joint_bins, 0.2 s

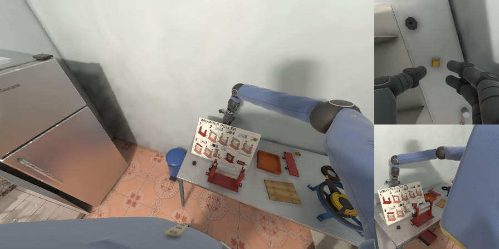R joints 84 12 -101 65 -70 -2 164, 923 26 124, 7 7 -100, 94 -34 4, 35, tips 0 -29 176, 15 28 178, -15 28 178. Torso joints 873. Camera 135 27 872, 66 28 -70, 38 -92 0

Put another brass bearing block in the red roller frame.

123 114 117 102 126 142 123 59 128 128 128 128 128 128 128 128 128 129
